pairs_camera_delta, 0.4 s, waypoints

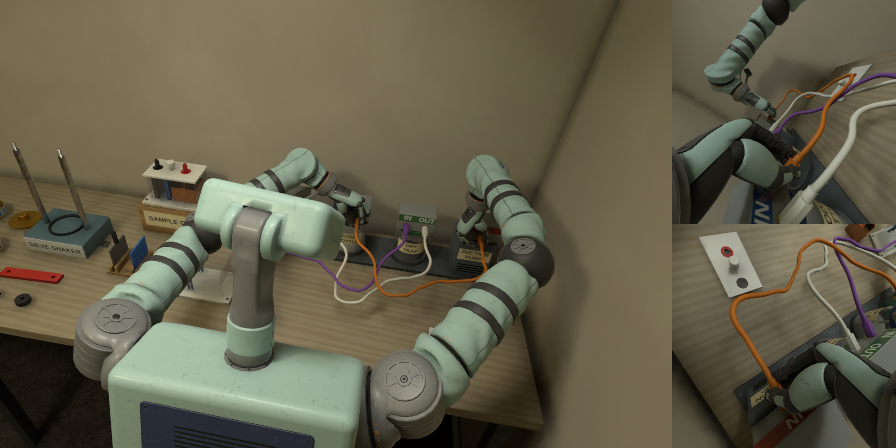R 360 44 1107, 58 58 57, -81 47 35, 7, tips 17 29 104, 21 48 107, 7 50 107. L 54 -3 1134, 26 76 60, -93 4 36, 8, tips 15 -29 105, 22 -48 107, 7 -50 107. Base. Camera 850, 7 -78 -62

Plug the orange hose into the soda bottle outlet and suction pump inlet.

R: position x=+3 y=-5 z=+10 rotation rx=+0.2 ry=+0.2 rz=+0.0 grip=-7 thumb thumb_x=+0 thumb_y=+32 thumb_z=-16 index index_x=-4 index_y=-19 index_z=-8 middle middle_x=-3 middle_y=-20 middle_z=-11 | L: position x=-4 y=-5 z=+13 rotation rx=+0.2 ry=-0.7 rz=+0.1 grip=-8 thumb thumb_x=+2 thumb_y=-30 thumb_z=-15 index index_x=-5 index_y=+20 index_z=-10 middle middle_x=-3 middle_y=+20 middle_z=-11 | base forward=+0 left=+0 turn_left=+0.0
